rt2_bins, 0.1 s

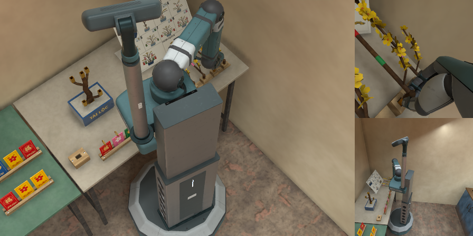R 334 -391 73, 8 3 -100, 44 -90 1, 7, tips 15 33 124, 21 56 126, 4 53 125. Base. Camera -871 437 2172, 43 -22 -88, -46 -89 -1

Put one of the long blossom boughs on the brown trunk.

0 128 132 142 127 128 131 255 128 128 128 128 128 128 128 128 128 128 128 128
